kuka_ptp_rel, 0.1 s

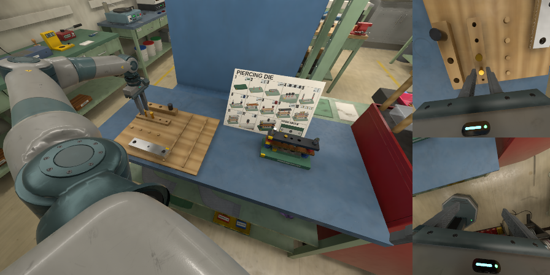R joints 68 54 -50 133 -84 115 -104, 439 -281 233, 0 0 -100, 0 -100 0, 128. L joints 75 91 -92 77 -86 74 -82, 400 782 72, 0 0 -100, -92 -38 1, 30. Torso joints 735. Base. Head 42 48. Camera 112 55 637, 49 44 -75, 67 -74 0

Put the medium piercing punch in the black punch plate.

; hold
